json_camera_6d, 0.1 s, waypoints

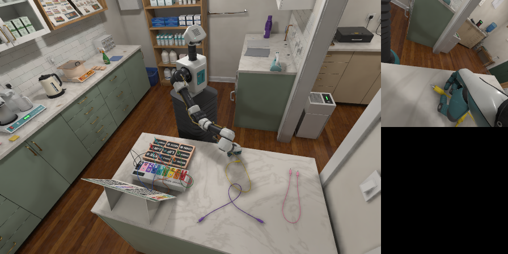R 292 190 1261, 9 73 68, 77 -48 41, 5, tips 18 32 106, 18 62 108, 7 43 74, -10 40 66, -21 39 59. Base. Camera 1898, -9 -73 -68
{"arm": {"position": [0.292, 0.190, 1.261], "rotation": [-0.625, -0.487, 0.610, 0.775, -0.482, 0.409], "gripper": 0.005, "thumb": [0.018, 0.032, 0.106], "index": [0.018, 0.062, 0.108], "middle": [0.007, 0.043, 0.074], "ring": [-0.010, 0.040, 0.066], "little": [-0.021, 0.039, 0.059]}, "base": [0.000, 0.000, 0.000]}

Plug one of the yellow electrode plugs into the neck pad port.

{"arm": {"position": [0.292, 0.191, 1.263], "rotation": [-0.618, -0.491, 0.614, 0.780, -0.477, 0.404], "gripper": 0.005, "thumb": [0.018, 0.031, 0.106], "index": [0.018, 0.061, 0.108], "middle": [0.007, 0.043, 0.074], "ring": [-0.010, 0.041, 0.066], "little": [-0.021, 0.040, 0.059]}, "base": [0.000, 0.000, -0.001]}
